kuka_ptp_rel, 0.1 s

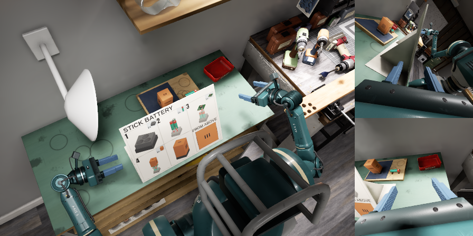R joints -8 42 37 127 -116 77 -7, 431 -411 1047, 80 18 -57, 22 -98 0, 90. L joints 18 35 3 90 -63 100 -41, 421 227 1012, -7 -99 -15, -87 -2 50, 56. Torso joints 420. Base. Camera 28 227 2014, 39 -27 -88, -50 -87 4

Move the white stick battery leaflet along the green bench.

L: PTP_REL {A1 0.18, A2 -0.42, A3 -0.49, A4 0.54, A5 -0.37, A6 -0.65, A7 0.41}
SET_base({forward 0.3, left 0.0, turn_left -0.01})
